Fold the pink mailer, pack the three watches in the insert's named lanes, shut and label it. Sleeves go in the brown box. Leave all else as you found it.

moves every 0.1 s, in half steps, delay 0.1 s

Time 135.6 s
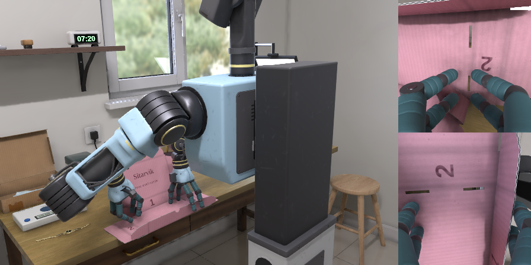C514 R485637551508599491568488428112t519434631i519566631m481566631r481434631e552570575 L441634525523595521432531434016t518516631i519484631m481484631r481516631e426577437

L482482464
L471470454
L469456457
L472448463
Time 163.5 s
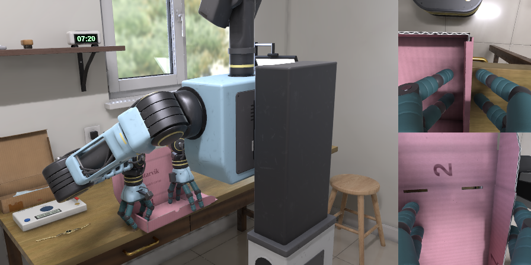C514 R484637551508599491568488428112t518434631i519566631m481567631r481434631e552570575 L446638520501600499429500430027t519522631i519478631m481478631r481521631e423572448

Rm500498500
Rr500503501
hold
Rt500508502
hold
L501496501
Rt500507502 L500478500503500497500
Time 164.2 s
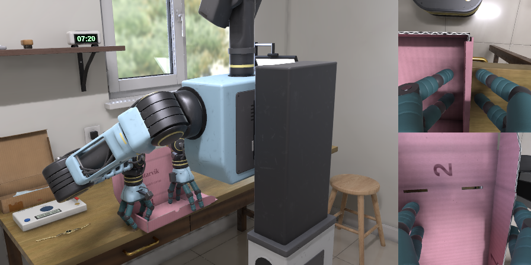C514 R484637551508599491568488428112t518434631i519566631m481566631r481434631e553570575 L446638520501600499429500430027t519522631i519478631m481478631r481521631e423572448

Rr500503500 L497458500505500494500t500495500i500505500m500504500r500495500
L496450499
L496452499t500495500i500505500m500504500r500495500
L500464500t500495500i500505500m500504500r500495500
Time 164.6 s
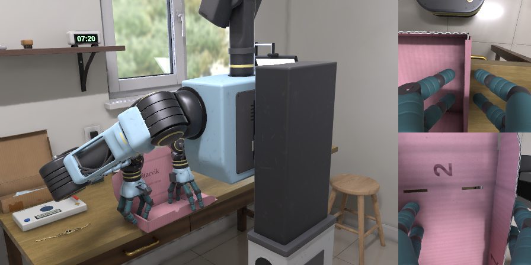C514 R484637551508599491568488428112t519434631i519566631m481566631r481434631e552570575 L445633520503600502429503430021t519518631i519481631m481480631r481519631e422570446

Rt500506503 L500476500t500495500i500505500m500504500r500495500
Rr500503502 Lt500495500i500505500m500504500r500495500
Lt500495500i500505500m500504500r500495500
Lt500495500i500505500m500504500r500495500
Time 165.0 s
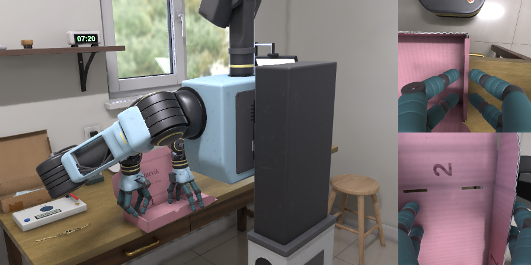C514 R484637551509599492568488428112t519434631i519566631m481566631r481434631e552570575 L445628520503600502429504430009t519512631i519487631m481485631r481513631e421568446

Rm500499501 Lt500495500i500505500m500504500r500495500
Lt500495500i500505500m500504500r500495500
Lt500496500i500505500m500504500r500495500
Li500504500m500504500
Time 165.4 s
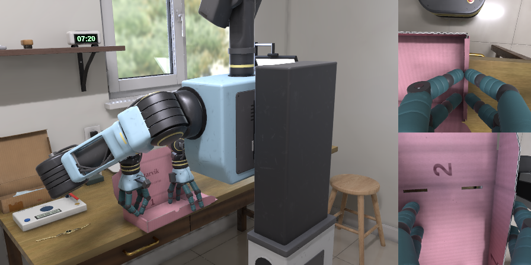C514 R484637551508599492568488428112t519434631i519566631m481566631r481434631e552570575 L445628520503600502429504430000t519506631i519492631m481490631r481507631e421568446

Lt500499499i500502499m500499500r500499499
Lt500495498i500507497m500505498r500495498
Lr500494498
L500504503r500495498
L499510504501500501500
Rm500498500 L499516504
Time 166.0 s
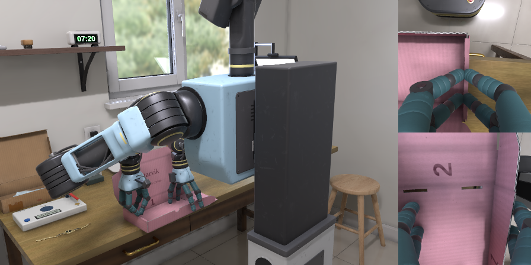C514 R484637551508599491568488428112t519434631i519566631m481566631r481434631e552570575 L445628520503600502429504430000t519505631i519493631m481491631r481504631e421569446

Rt499506503r500504502 L499522504i500506497
L499524501t500493497i500511495m500509496r500491496
Lt500493497i500513494m500510496r500490495
Rt499507502m500501500 Lt500492497i500514494m500511495r500490495
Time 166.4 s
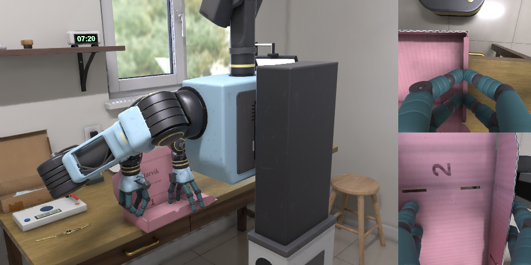C514 R484637551508599492568488428112t519433631i519566631m481565631r481433631e552570575 L445629520502600502429503430000t519504630i519492631m481491631r481503630e421569446

L500522503i500515493m500513495r500489495
Lt500492497i500517492m500514494r500488494
Rr500506502 Lt500491496i500518491m500515493r500487493
Lt500490496i500519491m500516492r500486493
L502526504t500489495i500520489m500517491r500485491
L502530504i500521489m500518491r500484491
Rt499508503r500506502 L502532504t500488494i500522488m500519490r500482490
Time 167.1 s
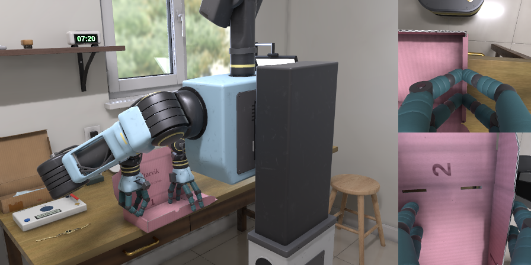C514 R484637551508599491568488428112t519433631i519566631m481566631r481433631e552570575 L445629520502600502429503430000t519503629i519492631m481492631r481502629e421569446

Lt500489495r500484491
Rr500507502 Lt500493498i500515493m500512495r500490496
Lt500496500i500510496m500507497r500495498
hold
Li500511495r500494498
R503512500r500507503 L502522504t500498500i500509496m500507497r500496499
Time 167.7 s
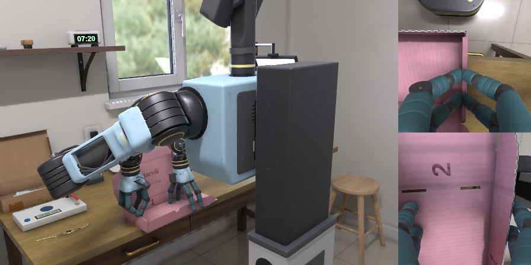C514 R484637551509599492568488428112t518433631i519566631m481566631r481433630e552570575 L445629520502600502429503430000t519503629i519492632m481491631r481502629e421569446

R504504498t500509503 L502508504t500507501i500500498m500499499r500506501
R504496498r500508503 L502494504t500517502i500489499m500489500r500517502
R506488497 L500480503t500519502i500485500m500486500r500520502
R508480494 L494470495t499517501i500487500r500521502
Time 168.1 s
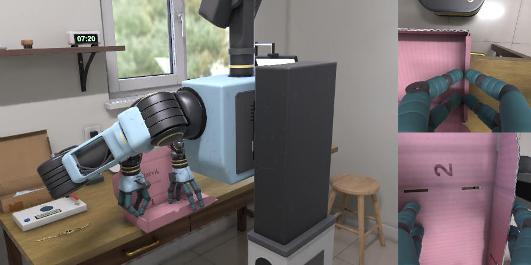C514 R484637551510599490568486428112t518436632i519566631m481566631r481435632e552570575 L445629520503600502429503430008t519512630i519488631m481486631r481510630e421569446

R510476493r500504501 L487464482t499508500r500511500
R508470491t500499499r500499500 L475468468503504500500t500502500r500504500
R507468493t500494498r500495498 L463472460508512500500m500499500
R504466493500512500500t500493498r500494498 L454474455517524499500r500499500
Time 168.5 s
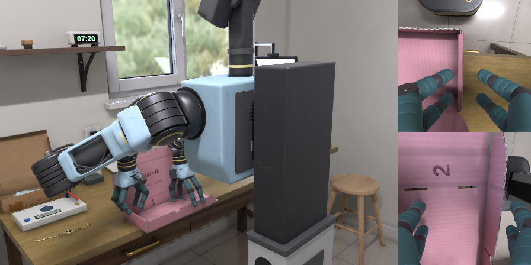C514 R486633550511599488568484429109t518441633i519566631m481566631r481439633e553569576 L442624518503600503428504431030t518523631i519477631m481477631r481524631e420567444

R502464491503532500500 L449474453530540497500
R500464489506552500500t500497499 L444474457540552498500
R492466488507568498500 L441474470545560498500
R485474486508578500500 L437478491548562498500
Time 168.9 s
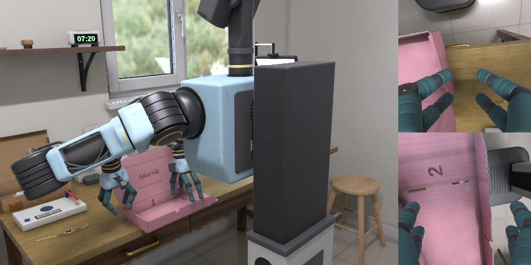C514 R485627549509599488554485417112t518434631i519566631m481566631r481435631e554568577 L434620511507598519415515450029t519523631i519477631m481477631r481523631e417561428

R475484488510582498500 L437486515548564498500
R470496491510582498500 L439492534548564498500
R467504497508582500500 L442496545550564499500
R468512503510584501500 L442496548551564498500
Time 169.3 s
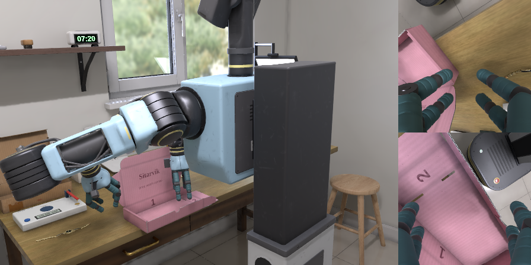C514 R480625547504599491505490401112t518434631i519566631m481566631r481434631e551570575 L423617515521588541404526494029t519523631i519477631m481477631r481523631e418556417

R472518507510584501500 L445498550551562498500
R476522511511584500500 L448500553551562498500
R479526514511584500500 L453502557551562498500
R484530512510580501500 L468510558550564499500
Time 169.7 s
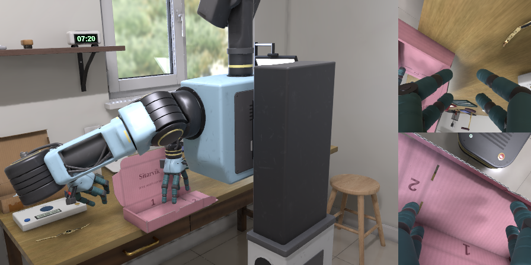C514 R476627548502600495465495407112t518434631i519566631m481566631r481434631e549572573 L415617522538576552408525530029t519523631i519477631m481477631r481523631e418560421

R486532509510576501500 L494522557550564499500
R492534506507560501500 L518528552547556500500
R496532504 L536532544537544499500
R499530504 L538528532524528500500
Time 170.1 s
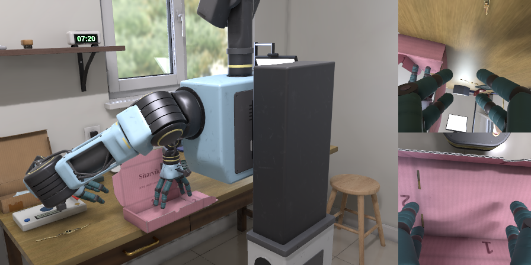C514 R473633550500600499431499428112t518434631i519566631m481566631r481434631e548575570 L414620532558561554424514564029t519523631i519477631m481477631r481523631e420568436

R500524503 L535524524
R500520500 L526516516504506501500
R501520499
R501522499
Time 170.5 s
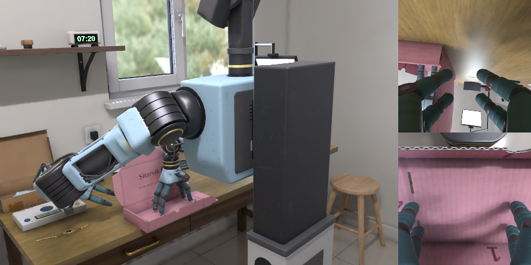C514 R473637550500600500428500430112t518434631i519566631m481566631r481434631e547577569 L419624536563557553431509572029t519523631i519477631m481477631r481523631e423572443

R503522500
R503520500
hold
R503510500500502500500
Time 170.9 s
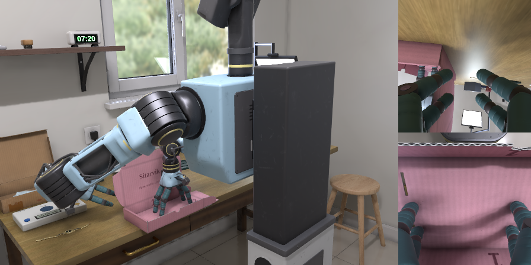C514 R473639550500600500428500430112t518433631i519566631m481566631r481434631e547578568 L419624536563557553431509572029t519523631i519477631m481477631r481523631e423572443

hold
Rt500501500
Rt500502501
hold
R503514500
R503518500
hold
Rt501503501
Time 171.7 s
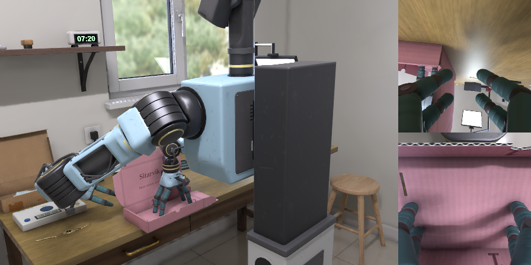C514 R473639550500600500428500430112t518433631i519566631m481566631r481433631e547578568 L419624536563557553431509572029t519523631i519477631m481477631r481523631e423572443

R504518501i500500501r500502501
hold
Rt500504501
hold
L506498497503500503500
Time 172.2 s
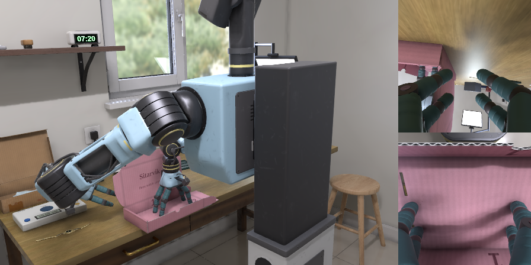C514 R473639550500600500428500430112t519433630i519567631m481567631r481433631e547578568 L419624536563557553431509572029t519523631i519477631m481477631r481523631e423572443

Ri500499500r500502501 L512498490506500505500
Rm500499500 L520496481509500508500
Rt500504502i500498500 L527494476510502509500
L530494473509502508500
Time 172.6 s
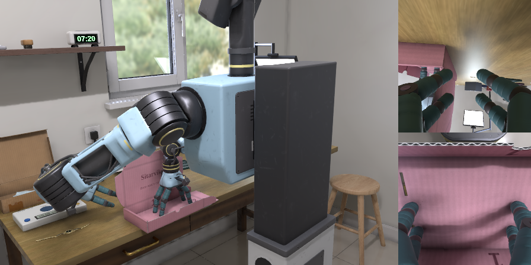C514 R473639550500600500428500430112t519433630i519567631m481567631r481433631e547578568 L421623534561557555431504572029t519523631i519477631m481477631r481523631e423573440

L536496470
Rm500498501r500503502 L540498474
L546498483m500498501
L544498497m500497501
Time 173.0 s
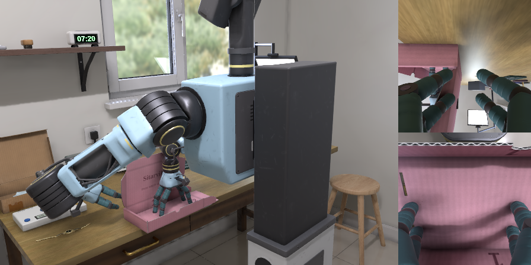C514 R473639550500600500428500430112t519433631i519566631m481566631r481433631e547578568 L426623529559557557431500572029t519523631i519477631m481481630r481523631e423572431

Rt500505502i500498501 L539500517m500493502
Rr500504501 L534498534t500495500i500504500m500500502r500495500
L529498543
L521500539t500495500i500504500r500495500
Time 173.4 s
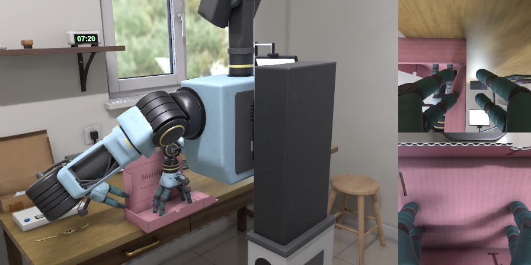C514 R473639550500600500428500430112t519433631i519566631m481566631r481433631e547578568 L432623531560557556431500573026t519521631i519479631m481482630r481521631e423573430

L514500526t500495500i500504500m500499500r500495500
Rt500505502 L512500516t500495500i500504500m500498500r500495500
L509500511t500495500i500504500r500495500
L509500508t500495500i500504500r500495500
